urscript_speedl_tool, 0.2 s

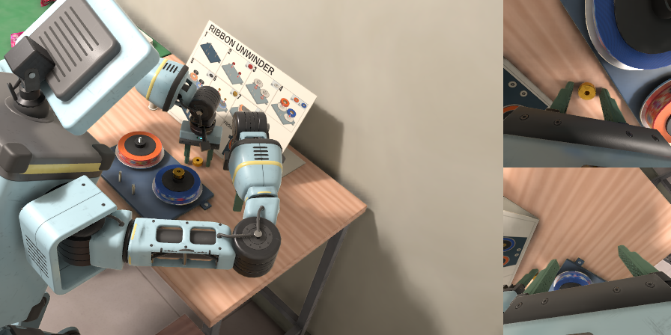R 132 1086 1049, 0 100 0, 5 0 -100, 110. L 30 1188 1244, 0 100 0, -100 0 8, 48. Base. Camera 2054, 11 69 72, 99 -15 0

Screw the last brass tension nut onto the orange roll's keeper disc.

speedl(in_tool([0.000, 0.000, 0.000, 0.00, 0.00, 0.00]), a=5) # right
rq_move(0) # right
speedl(in_tool([0.000, 0.000, 0.000, 0.00, 0.00, 0.00]), a=5) # left
rq_move(225) # left
set_base([0.000, 0.000, 0.00])
